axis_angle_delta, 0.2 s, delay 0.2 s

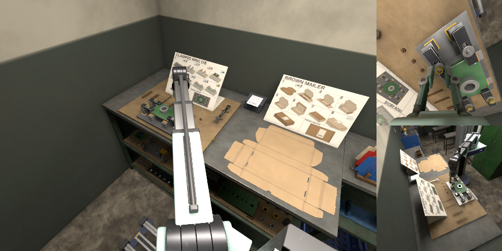R 505 -555 130, 0 0 -100, 52 85 0, 24. Base. Camera 1 102 792, 41 -59 -70, -83 -56 0

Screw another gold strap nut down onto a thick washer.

position: 0.0 0.0 0.0; rotation: 0.00 0.00 1.00 64.8
base: 0.0 0.0 0.0
